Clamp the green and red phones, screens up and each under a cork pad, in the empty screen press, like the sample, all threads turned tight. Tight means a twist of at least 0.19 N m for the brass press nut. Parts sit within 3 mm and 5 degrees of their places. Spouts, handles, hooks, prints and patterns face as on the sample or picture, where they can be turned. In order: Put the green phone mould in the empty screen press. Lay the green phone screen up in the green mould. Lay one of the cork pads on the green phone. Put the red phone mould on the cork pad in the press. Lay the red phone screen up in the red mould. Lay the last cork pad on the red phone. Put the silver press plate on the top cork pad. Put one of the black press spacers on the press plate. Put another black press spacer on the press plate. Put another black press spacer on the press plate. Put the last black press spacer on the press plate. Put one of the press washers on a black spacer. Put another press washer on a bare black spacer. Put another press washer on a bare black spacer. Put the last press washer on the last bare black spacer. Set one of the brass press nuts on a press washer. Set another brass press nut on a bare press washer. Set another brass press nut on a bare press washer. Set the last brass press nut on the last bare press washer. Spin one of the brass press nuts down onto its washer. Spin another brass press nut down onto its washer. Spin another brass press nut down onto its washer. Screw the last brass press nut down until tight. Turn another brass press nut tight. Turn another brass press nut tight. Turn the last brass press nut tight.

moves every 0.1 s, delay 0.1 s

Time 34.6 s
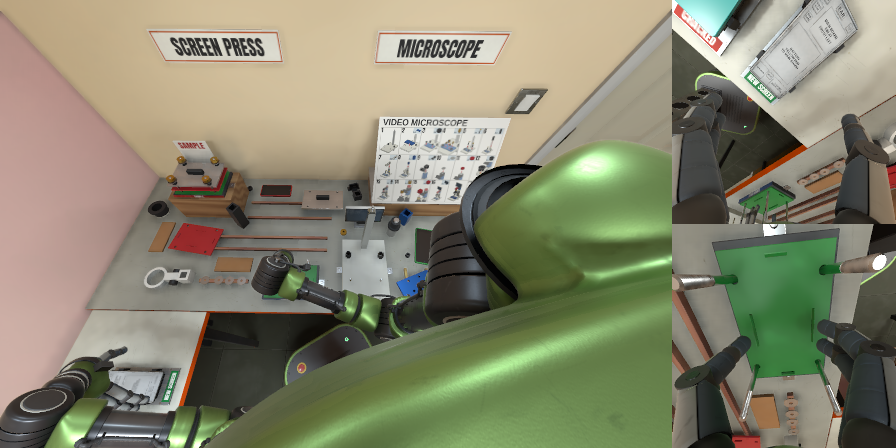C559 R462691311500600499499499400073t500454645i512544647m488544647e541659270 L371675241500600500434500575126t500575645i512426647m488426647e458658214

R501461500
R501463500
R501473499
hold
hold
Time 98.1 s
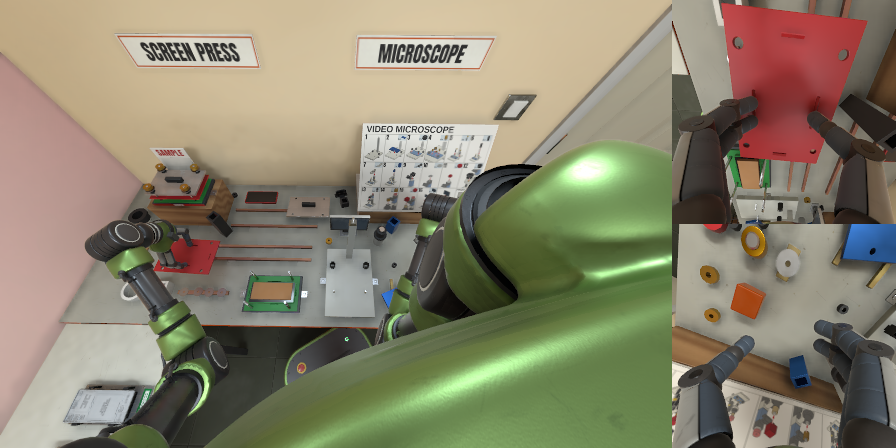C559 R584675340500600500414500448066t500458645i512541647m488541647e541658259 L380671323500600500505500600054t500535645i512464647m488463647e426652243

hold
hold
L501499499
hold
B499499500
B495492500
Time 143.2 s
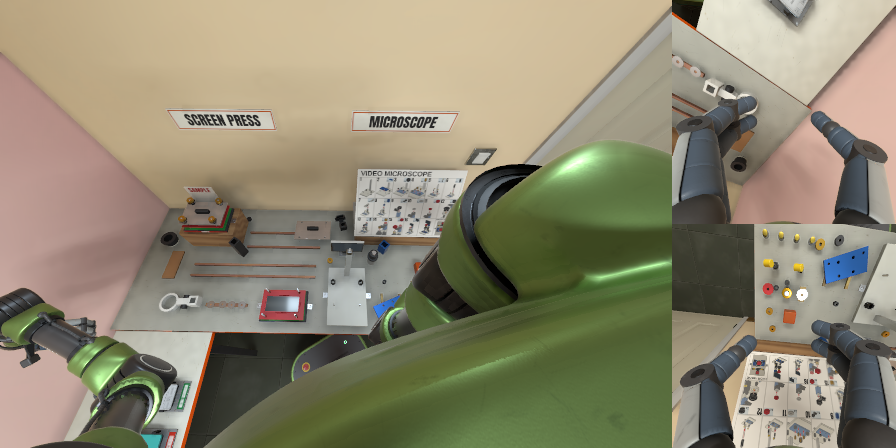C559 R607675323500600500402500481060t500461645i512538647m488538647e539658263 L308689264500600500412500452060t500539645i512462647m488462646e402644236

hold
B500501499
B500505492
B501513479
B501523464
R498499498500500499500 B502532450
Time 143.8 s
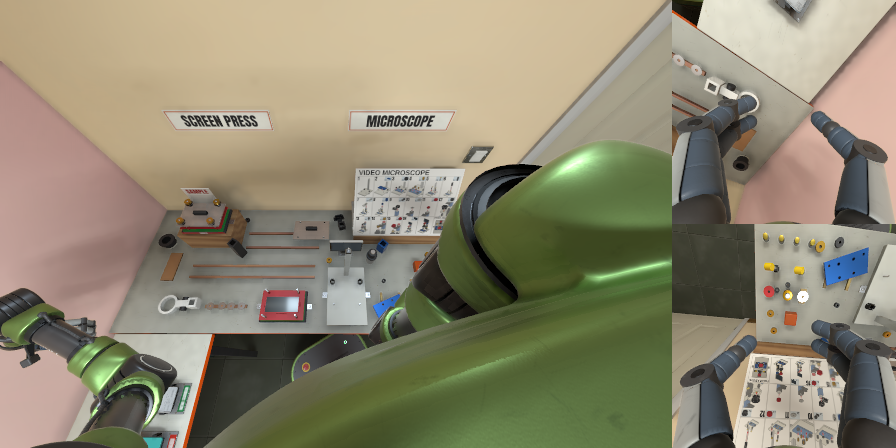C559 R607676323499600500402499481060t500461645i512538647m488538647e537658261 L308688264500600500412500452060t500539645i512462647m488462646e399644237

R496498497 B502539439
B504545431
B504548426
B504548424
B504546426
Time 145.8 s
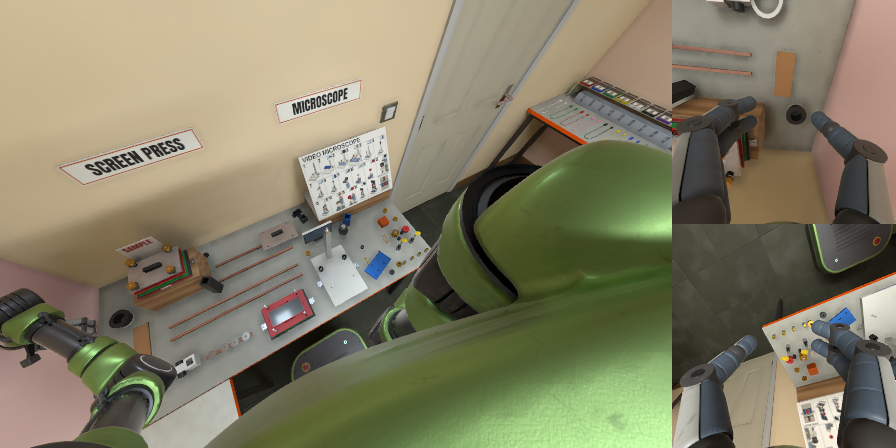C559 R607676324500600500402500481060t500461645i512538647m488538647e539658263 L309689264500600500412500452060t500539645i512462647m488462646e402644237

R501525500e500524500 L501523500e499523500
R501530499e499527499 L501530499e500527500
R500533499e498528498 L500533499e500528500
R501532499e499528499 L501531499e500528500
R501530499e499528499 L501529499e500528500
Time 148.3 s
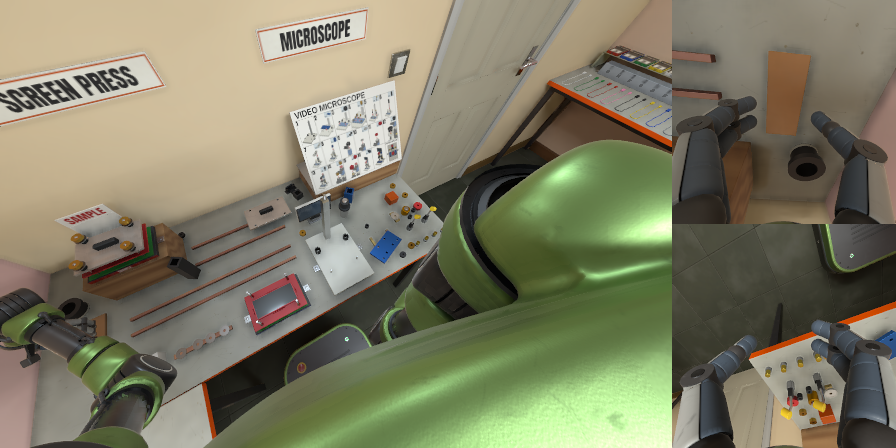C559 R607675323500600500402500481060t500461645i512538647m488538647e539658263 L308689264500600500412500452060t500539645i512462647m488462646e402644236

L501509501
L501517503
L501523504500501500500
L501522504
L500515503
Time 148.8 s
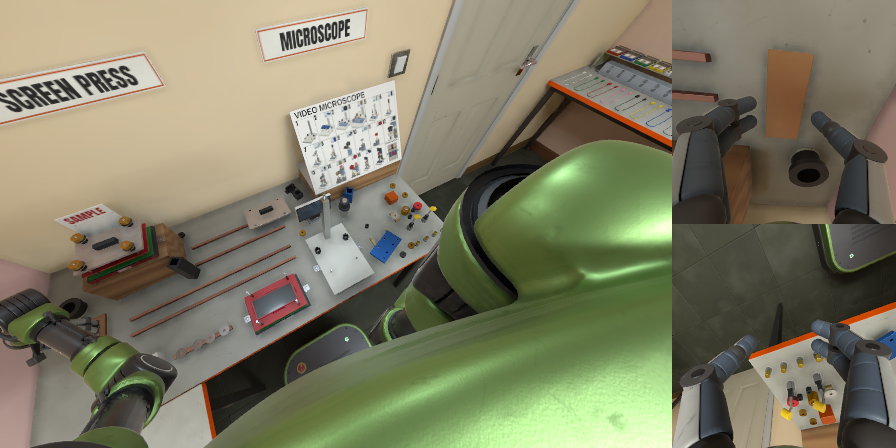C559 R607675323500600500402500481060t500461645i512538647m488538647e539658263 L308693265501600500412500452060t500539645i512462647m488462646e402644237

L501508501
hold
hold
hold
hold
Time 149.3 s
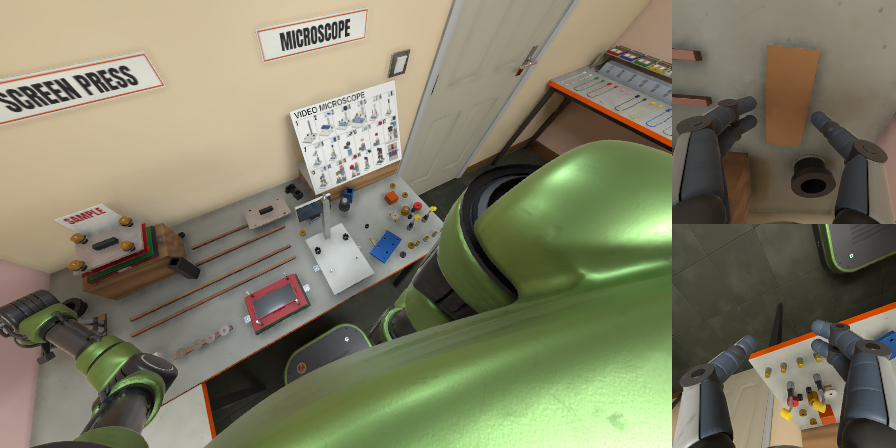C559 R607675323500600500402500481060t500461645i512538647m488538647e539658263 L308697266500600500412500453060t500539645i512462647m488462646e402644237

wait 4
L501501500
L500503500
L498504499500499501500
L497505499
L497505499
L499506499
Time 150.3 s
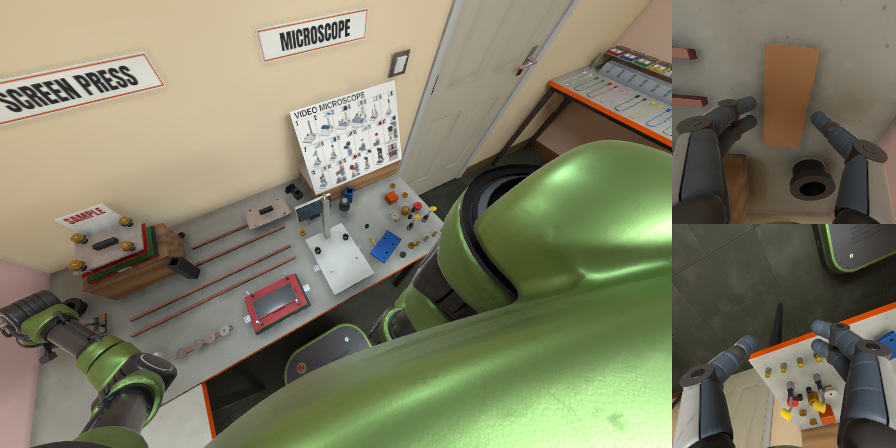C559 R607675323500600500402500481060t500461645i512538647m488538647e539658263 L308699266500600500412500452060t500539645i512462647m488462646e401643237

L500506499
L501506499
L501506499
L501506499
L501505499
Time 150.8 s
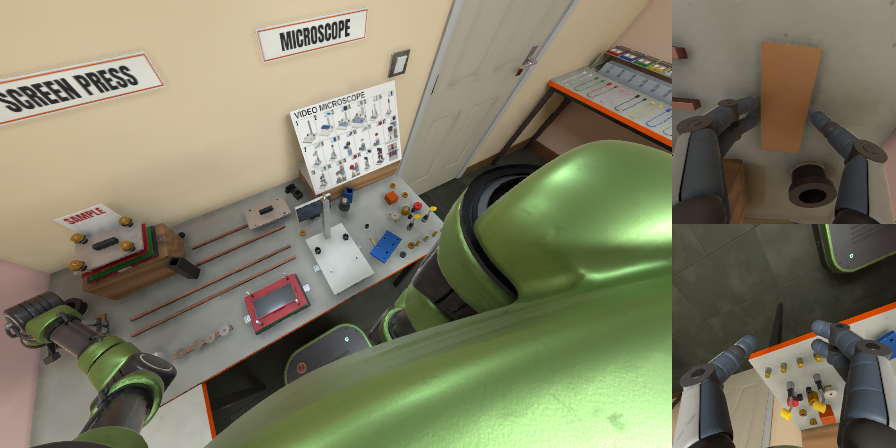C559 R607675323500600500402500481060t500461645i512538647m488538647e539658263 L307701265500600500412500452060t500539645i512462647m488462646e401643237

hold
hold
L501500500
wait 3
Lt500495500i500505500m500505500
hold
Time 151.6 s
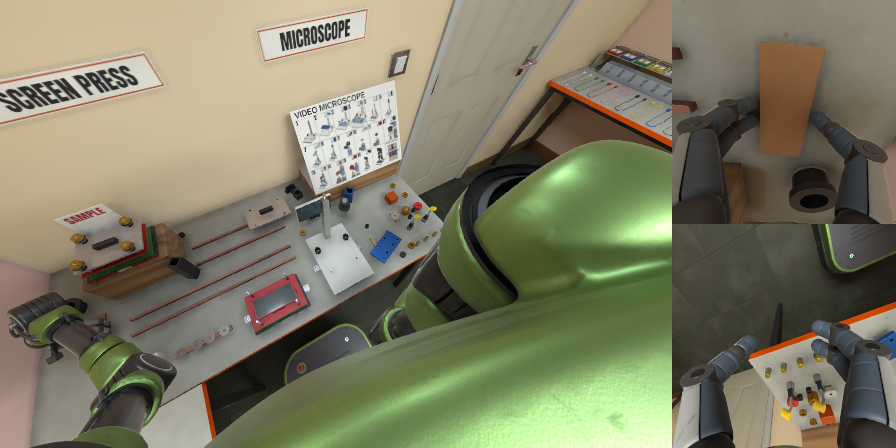C559 R607675323500600500402500481060t500461645i512538647m488538647e539658263 L308702265500600500412500452060t500539645i512462647m488462646e401643237

Lt500495500i500505500m500505500
Lt500495500i500505500m500505500
Lt500499500i500501500m500501500
Lt500496499i500503499m500503499
Lt500494499i500504499m500504499
hold
Li500504500m500504500
Li500505500
hold
Lt500494499i500505499m500505499
hold
hold
L500499499
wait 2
L500499499
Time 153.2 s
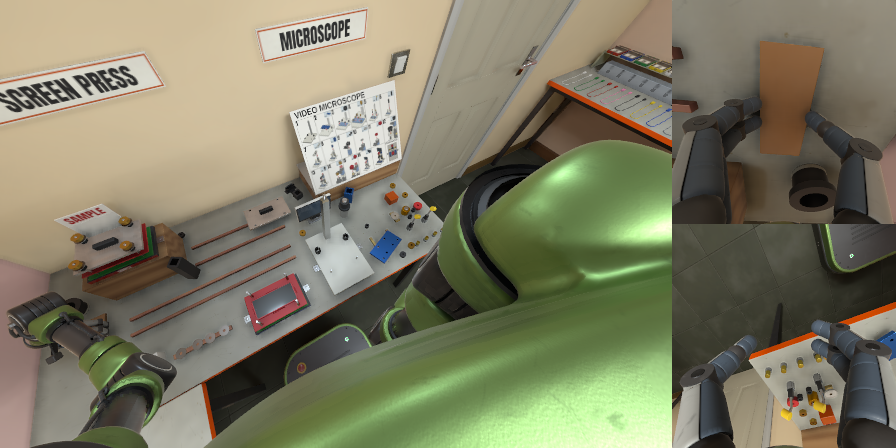C559 R607675323500600500402500481060t500461645i512538647m488538647e539658263 L307702265500600500412500452046t500531645i512468646m488468646e401643237

Lt500496500i500505500m500504500
Lt500496500m500505500
Lt500495500i500505500m500505500
Lt500495499i500506499m500505499
L501500500t500494498m500505499
Lt500493498i500506499m500506499
Lt500492498i500507499m500507499
Lt500491498
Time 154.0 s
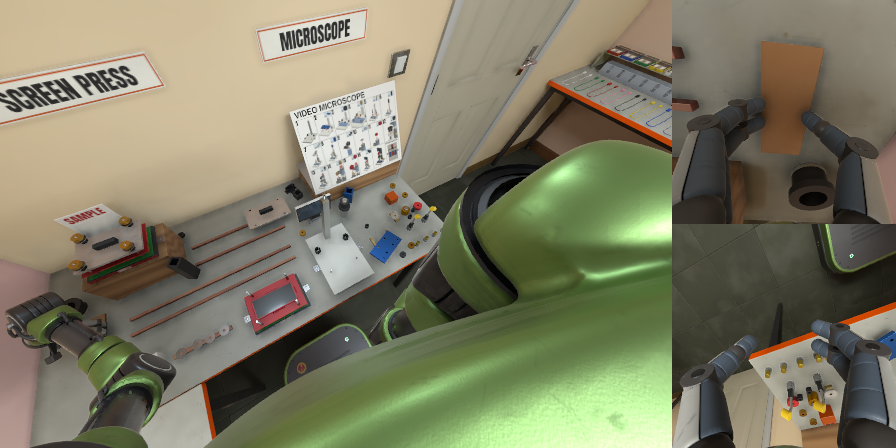C559 R607675323500600500402500481060t500461645i512538647m488538647e539658263 L307701266500600500412500452039t500528645i512472646m488472646e401643237

L501499499
hold
L501498499
L501497499
L501496500
L500495500
L501493500
L500492499
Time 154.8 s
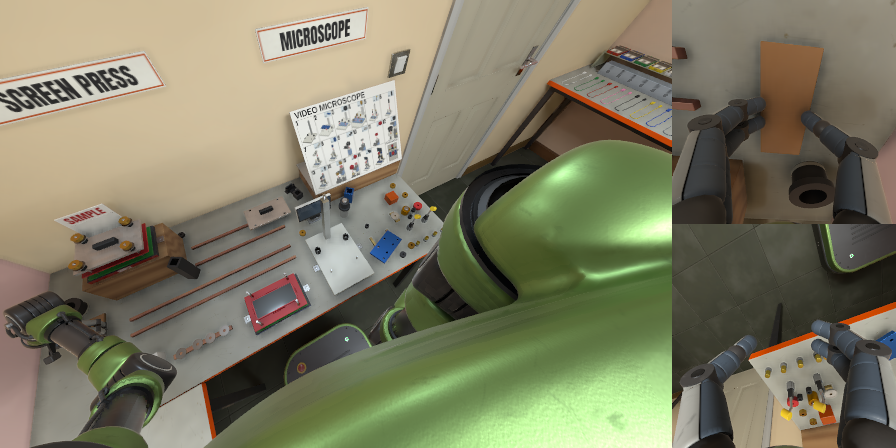C559 R607675323500600500402500481060t500461645i512538647m488538647e539658263 L307700265500600500412500452038t500528645i512472647m488472646e401643237

L501493499
L501495499
hold
hold
hold
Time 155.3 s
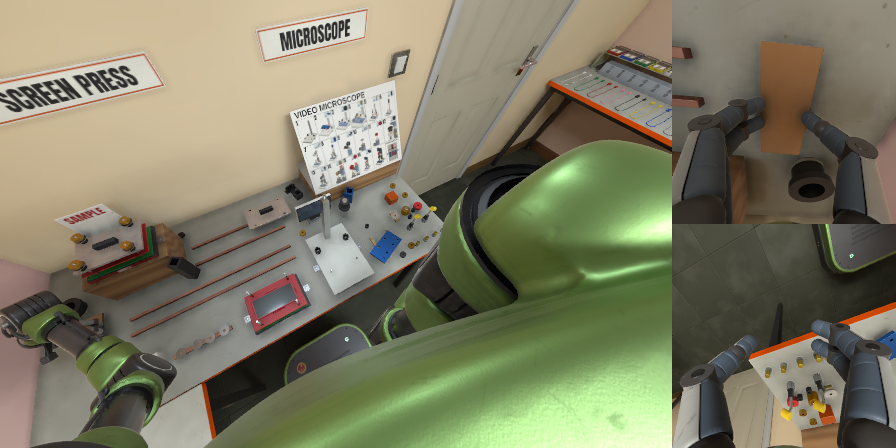C559 R607675323500600500402500481060t500461645i512538647m488538647e539658263 L308699265500600500412500452038t500528645i512472647m488472646e401643237

L509486501500503500500
L521474503500506500500
L541466508500511500500
L560467511500515500500
L575473514500519499500
L583479515500522499500
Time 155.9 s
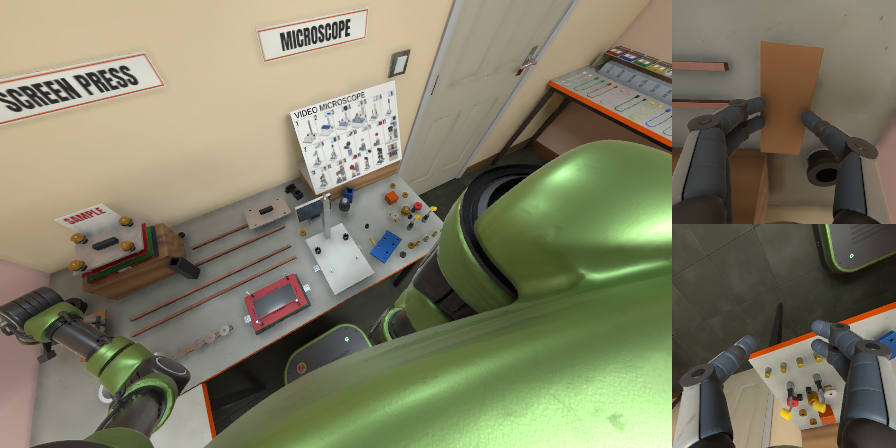C559 R607675323500600500402500481060t500461645i512538647m488538647e539658263 L317691267499600500408499460038t500528645i512472647m488472646e410648235

L587483516500525499500
L588485516500527499500
L588486515500529499500
L587486515500530499500
L587487515500531499500
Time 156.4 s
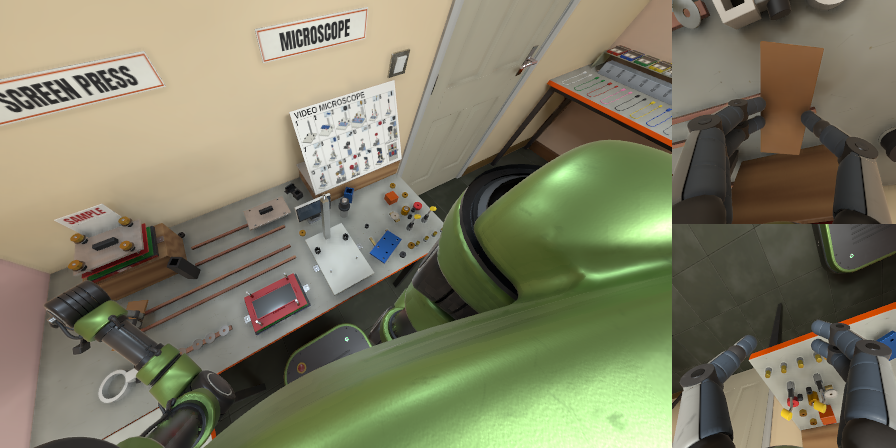C559 R607675323500600500402500481060t500461645i512538647m488538647e539658263 L353683274499600500400499495038t500528645i512472647m488472646e437658224

L587487516500532499500
L588487516500532499500
L588487516500532498500
L588487515500532498500
R500500499 L587487515500532498500
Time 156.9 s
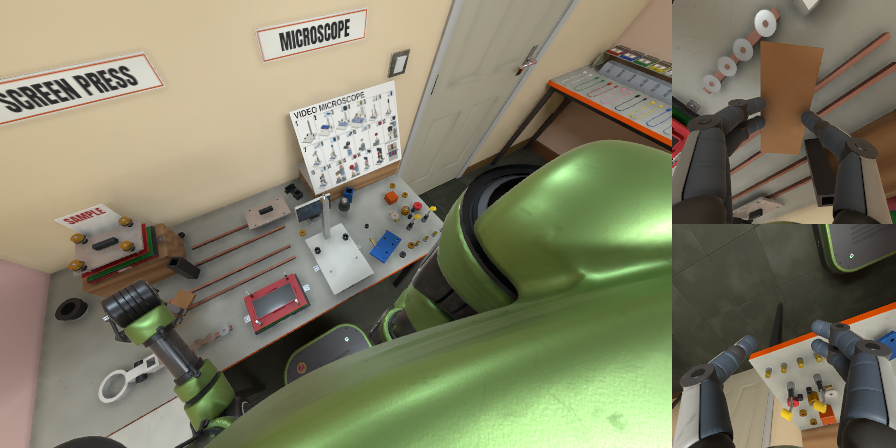C559 R607676324500600500402500481060t500461645i512538647m488538647e539658263 L383678280499600499406500533038t500528645i512472647m488472646e449659214

L587487515500531498500
L587487516500530498500
L587487516500528499500
L587488516500527499500
L587492516500524498500
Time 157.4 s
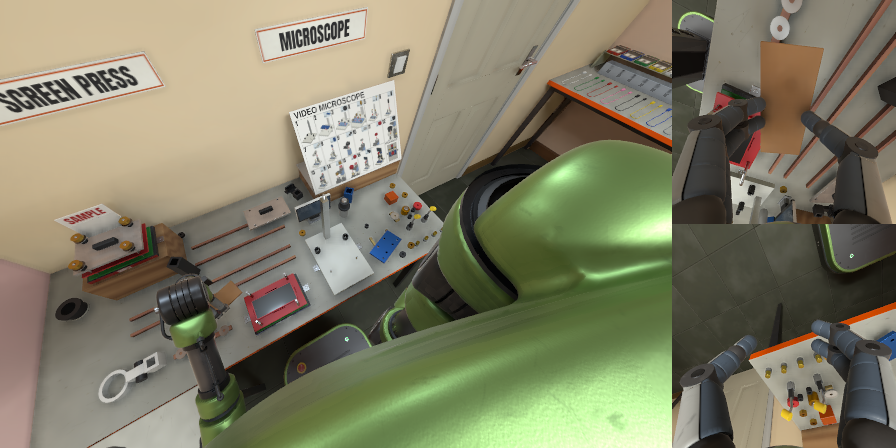C559 R607676324500600500402500481060t500461645i512538647m488538647e539658263 L416673287500600499426501568038t500528645i512472647m488472646e452658203

L585499515500522498500
L574517513500518498500
L558534510500514498500
L537545506
L519546502
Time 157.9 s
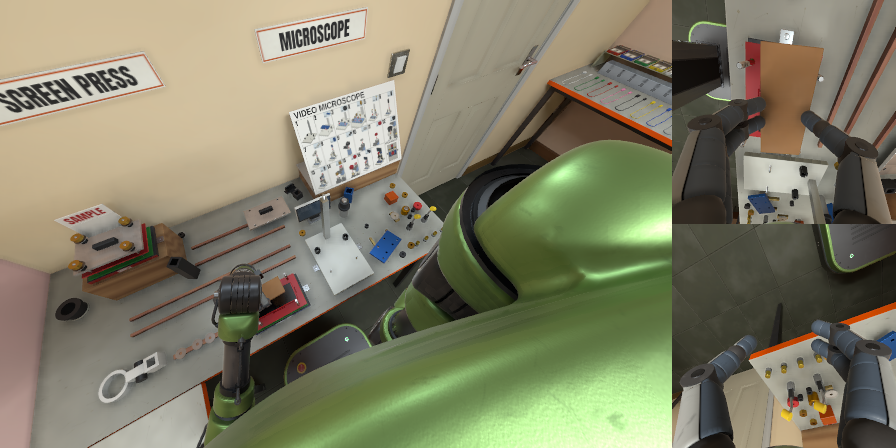C559 R607676324500600500402500481060t500461645i512538647m488538647e538658263 L447675292500600499448501586038t500528645i512472647m488472646e446658201

L508534500501502499500
hold
hold
L500502500
hold
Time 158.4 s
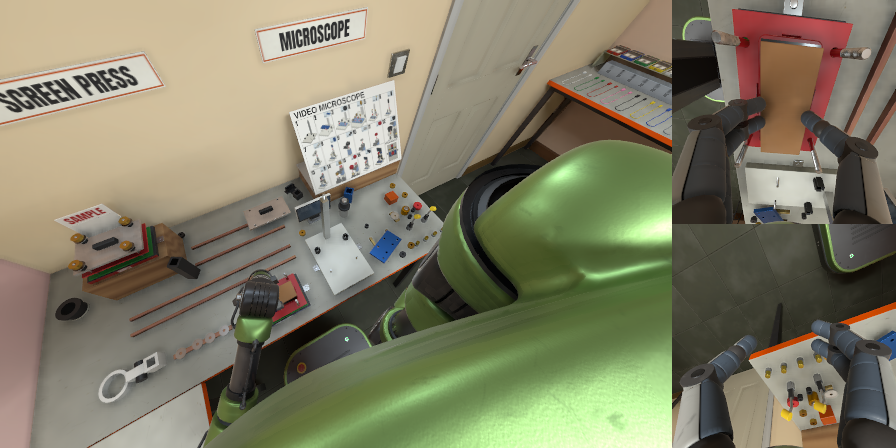C559 R607676324500600500402500481060t500461645i512538647m488538647e539658263 L452687293501600499452501588038t500528645i512472647m488472646e444657197

hold
hold
hold
hold
L499500499
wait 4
L499501498
L499502497
L499504497
L499505497
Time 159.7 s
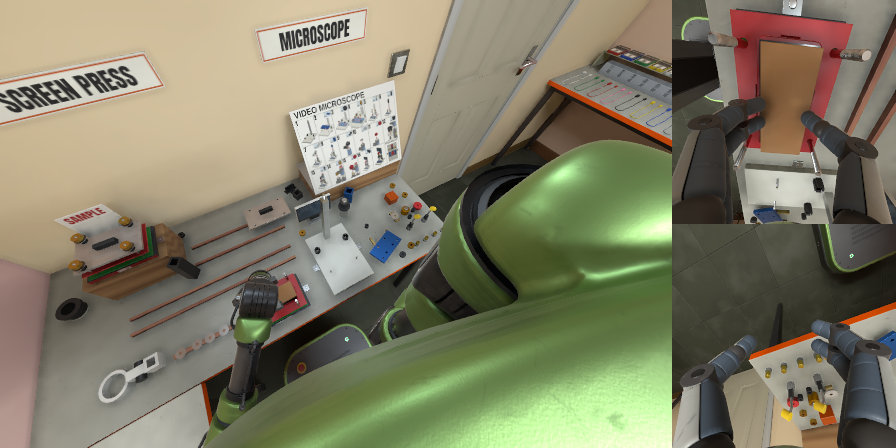C559 R607676324500600500402500481060t500461645i512538647m488538647e539658263 L451688293501600499452501588038t500528645i512472647m488472646e444657197

hold
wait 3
Lt500492498i500507498
L500499500t500496499i500504499m500504499
Lt500502500i500498500m500498500
L500498500t500507501i500494500m500495500
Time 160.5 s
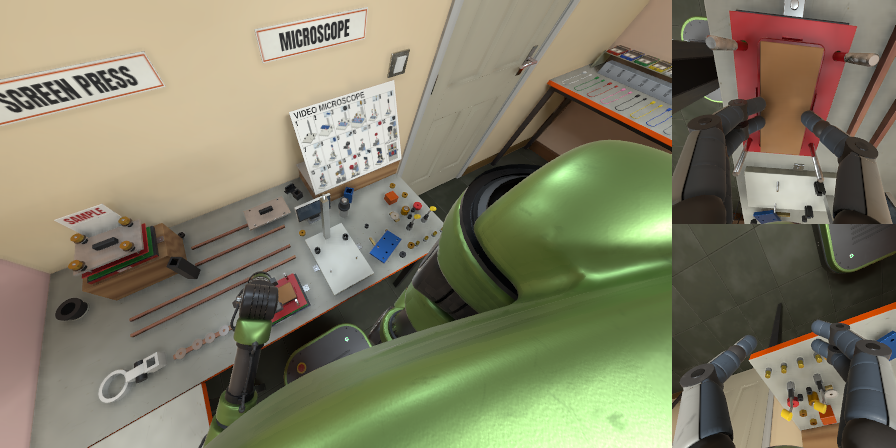C559 R607676324500600500402500481060t500461645i512538647m488538647e539658263 L451689292501600499452501588039t500528645i512472647m488472646e444657196

L500495499t500508501m500494500
L500490499
L500483499
L500477499t500501500
L500473499
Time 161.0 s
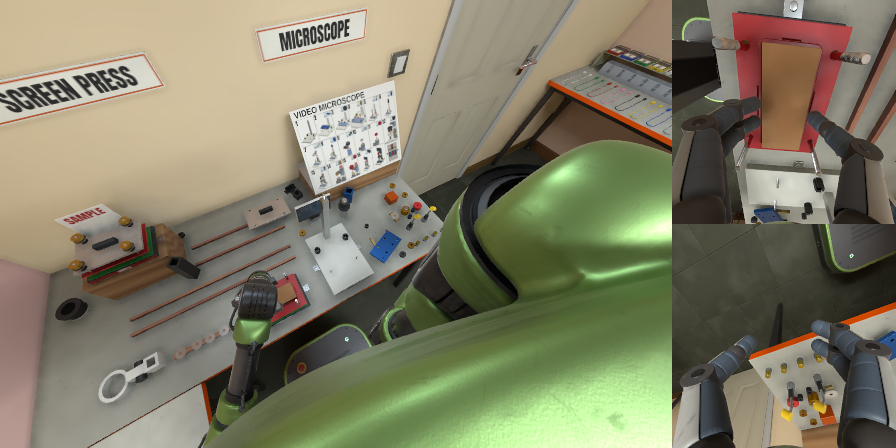C559 R607676324500600500402500481060t500461645i512538647m488538647e539658263 L451686292501600499452501588052t500535646i512467647m488466646e444657197

L500472499
L500479499
hold
hold
hold
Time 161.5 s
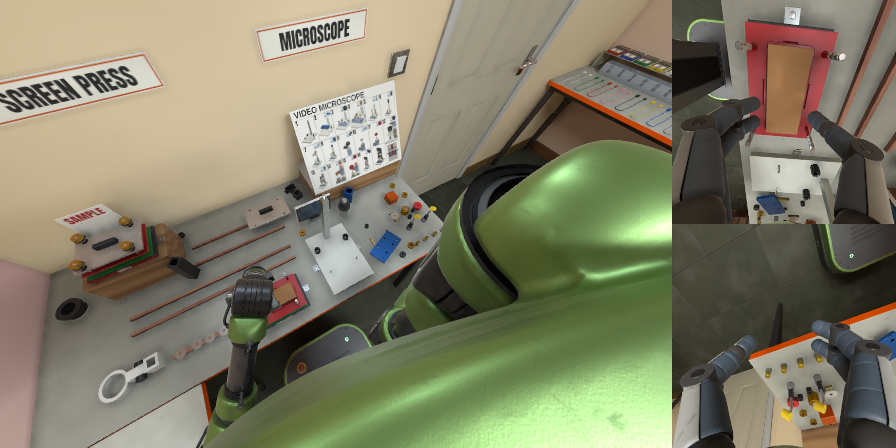C559 R607676324500600500402500481060t500461645i512538647m488538647e538658263 L451678292501600499452501588052t500535646i512466647m488466646e445658200

hold
L493499515500499500500t500496500i500504500m500504500
L486500532t500489500i500511500m500511500
L478500553500498500500t500496499i500503500m500502500
L472500567500498501500t500498500i500502500m500502500
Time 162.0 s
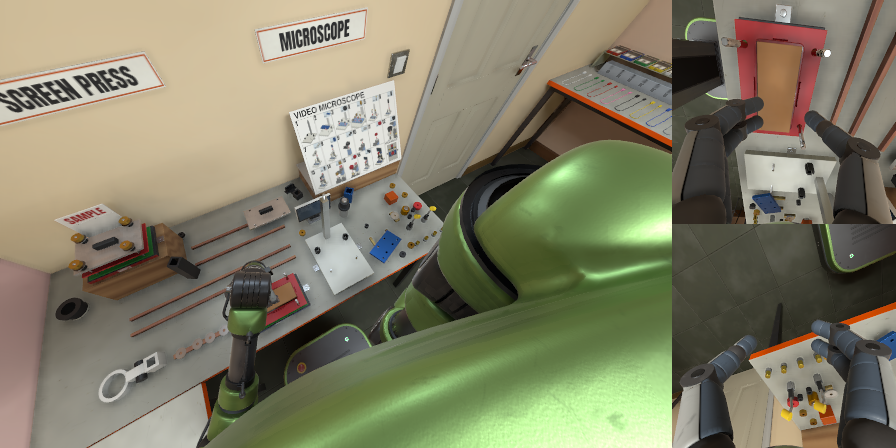C559 R607676324500600500402500481060t500461645i512538647m488538647e538658263 L448677300501600499451502587038t500528646i512473647m488473646e447659208

L468499575501497501500t500499500i500501500m500501500
L467499575t500494499i500505499m500505499
L471499565t500497500i500503500m500503500
L477499551501499501500t500499500i500501500m500501500
L485499532501499501500t500496500i500503500m500503500
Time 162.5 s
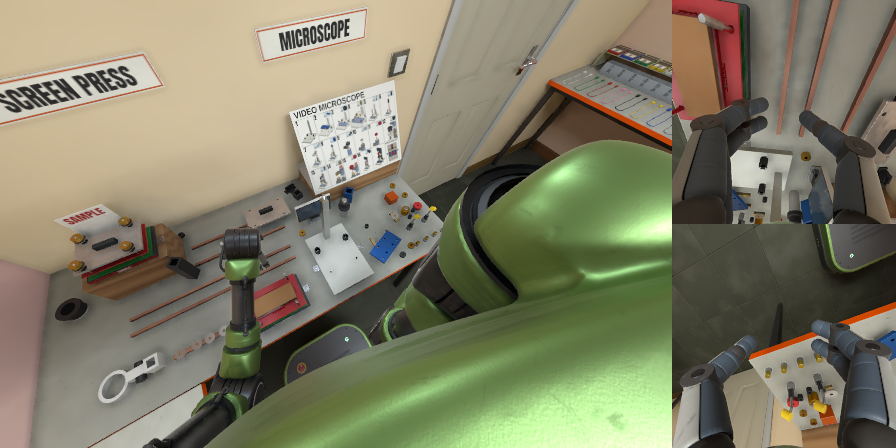C559 R607676323500600500402500481060t500461645i512538647m488538647e539658262 L437678325501600499449501586034t500526645i512475646m488475646e448658229

Lt500498500i500502500m500502500
Lt500497500i500502500m500502500
Lt500500501
hold
L500499499t500501500
B501499500
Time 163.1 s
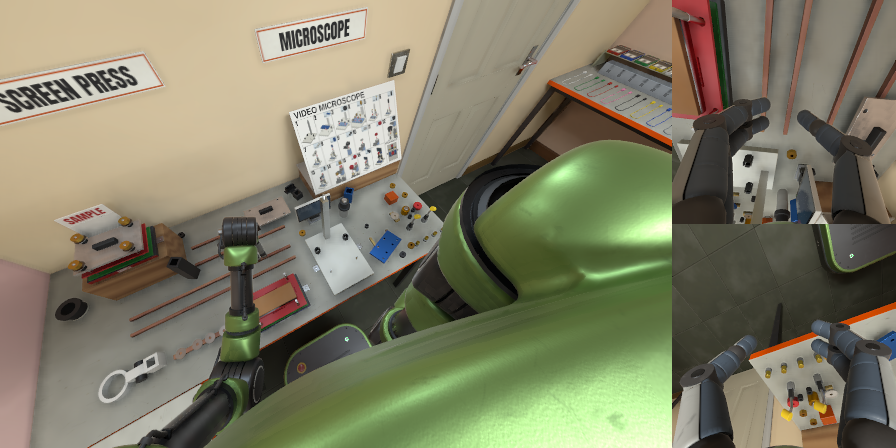C559 R607676323500600500402500481060t500461645i512538647m488538647e538658262 L435677331500600499448500586030t500524646i512477646m488476646e447656237

B506492500
B515480499
B524469499
B527466498
B523471499
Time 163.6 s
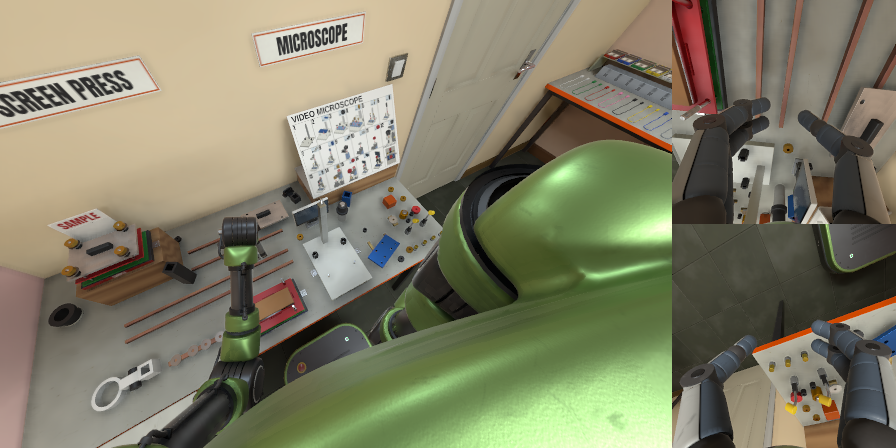C559 R608675325501600500402501481060t500461645i512538647m488538647e540659265 L435677332500600500448500586030t500524645i512477646m488476646e448656240

B513484499
hold
hold
hold
hold
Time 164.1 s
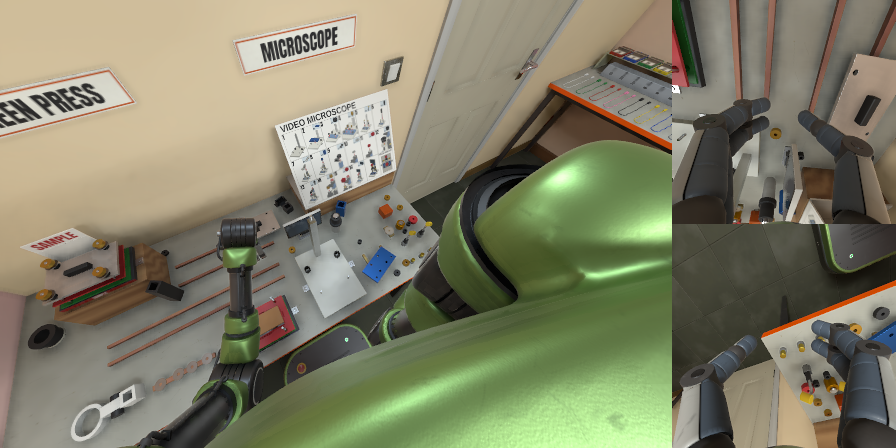C559 R607675323500600500402500481060t500461645i512538647m488538647e538658262 L434677330500600500448500585030t500524645i512477646m488477646e447656237

hold
hold
hold
hold
hold
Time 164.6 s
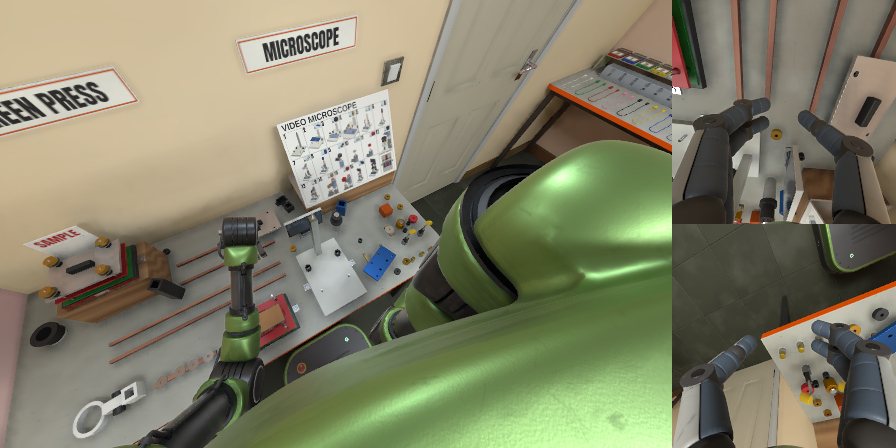C559 R607676323500600499402500481060t500461645i512538647m488538647e538658261 L434678331500600499448501586030t500524645i512477646m488477646e446656236

hold
hold
hold
L495502511499500500500
L490505524498501499500
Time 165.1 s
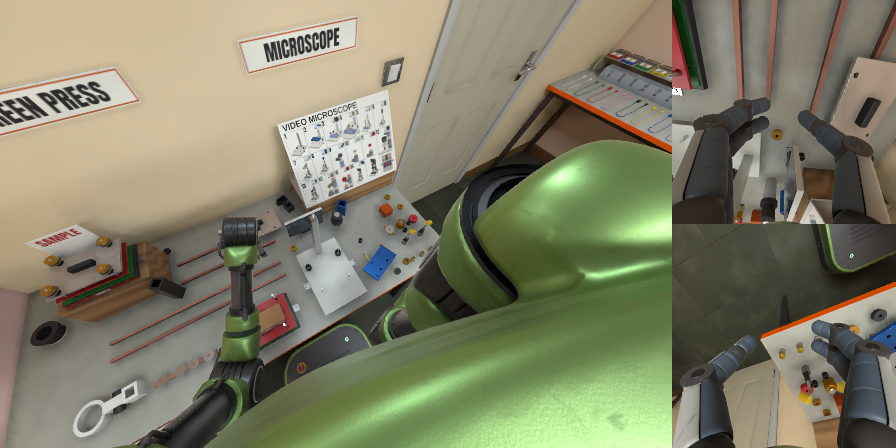C559 R607676323500600500402500481060t500461645i512538647m488538647e539658262 L435677331500600499448500586030t500524645i512477646m488477646e447656237

L482508541497501498500
L478512553495501497500
L473513562494502496500
L473514565494502496500
L473515564494502496500
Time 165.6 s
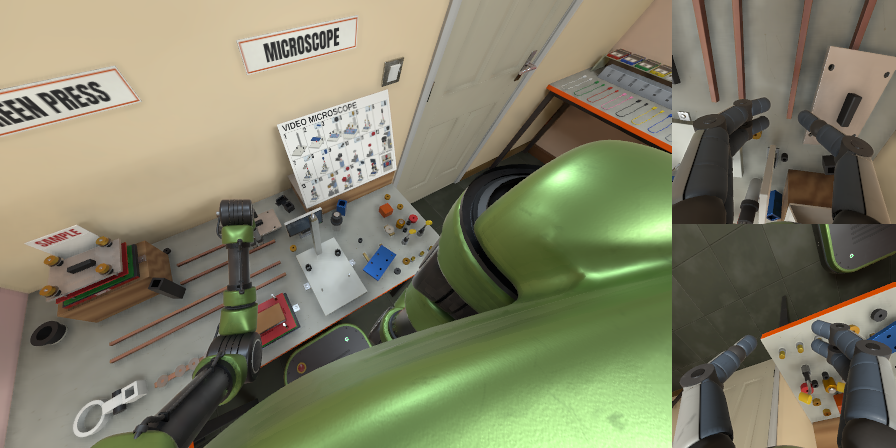C559 R607676323500600500402500481060t500461645i512538647m488538647e539658262 L428682349503600493450508586030t500524645i512477646m488477646e443648258

L475516558495502496500
L480517546496501497500
L486518533
L491514518
hold
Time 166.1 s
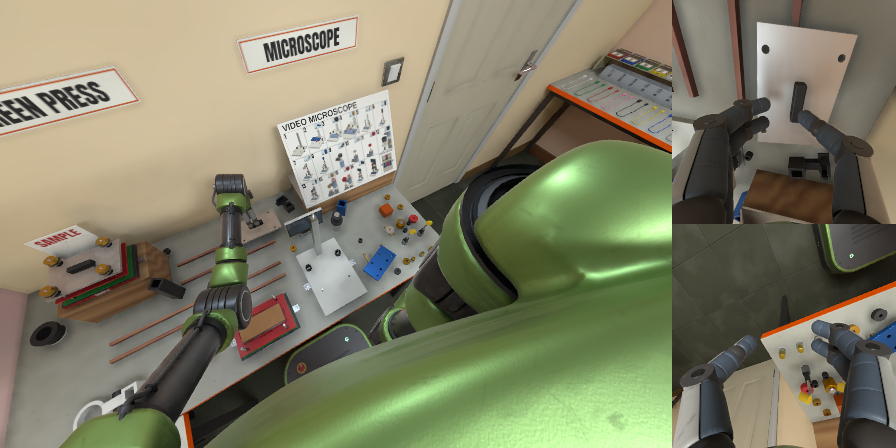C559 R607676323500600500402500481060t500461645i512538647m488538647e539658262 L420688367507599486452516586030t500524645i512477646m488477646e438637275

hold
hold
L500500499500500500500
hold
hold
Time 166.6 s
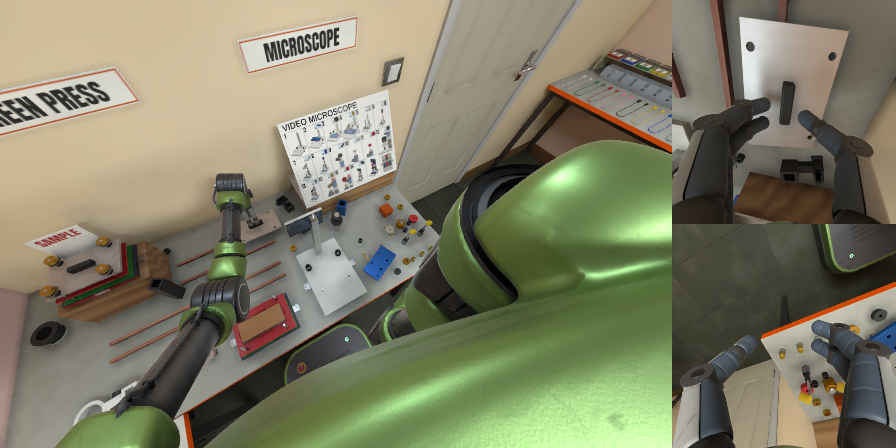C559 R607676323500600500402500481060t500461645i512538647m488538647e539658262 L419690370507599486452516586030t500524645i512477646m488477646e437635277

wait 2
L500500498
L500502498
L501503498
L501504498500501500500
L501504498
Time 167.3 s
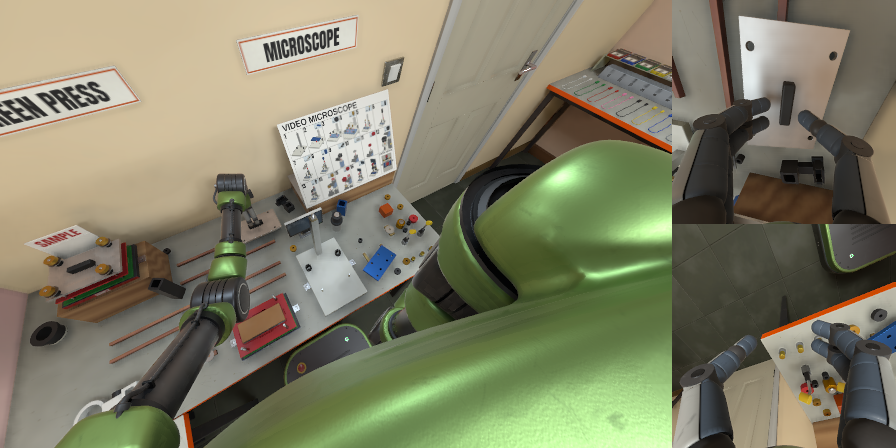C559 R607676323500600500402500481060t500461645i512538647m488538647e539658262 L419691370507599486452516586030t500524645i512477646m488477646e438635277

L500505498
L500506498
L499506499
L499506499
L499506499
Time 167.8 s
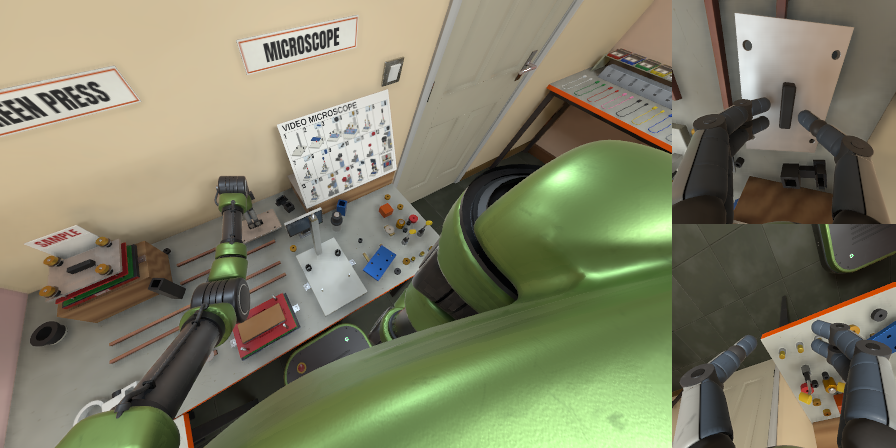C559 R607676323500600500402500481060t500461645i512538647m488538647e539658262 L419693369507599486453516587030t500524645i512477646m488477646e438635276

L500506499
L500506499
L500506498
L500506498
L500506498
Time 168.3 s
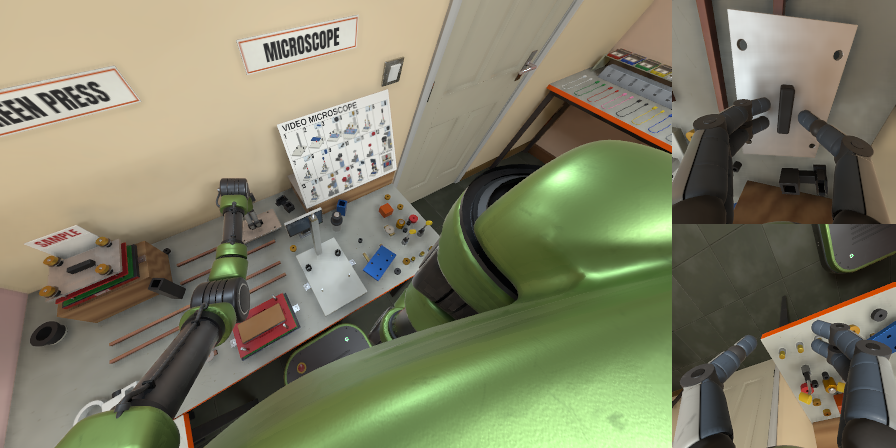C559 R607676323500600500402500481060t500461645i512538647m488538647e539658262 L419696369507599486453516587030t500524645i512477646m488477646e438635277

L500506499
hold
hold
hold
hold
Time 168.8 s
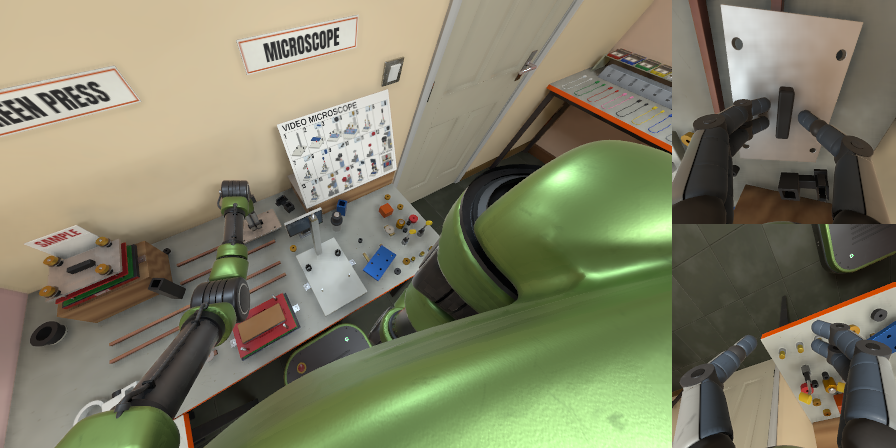C559 R607676323500600500402500481060t500461645i512538647m488538647e539658262 L419698370507599486453516587030t500524645i512477646m488477646e438635277

hold
hold
L499500498
L499499497
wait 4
Lt500495500i500504500m500504500
L501499500
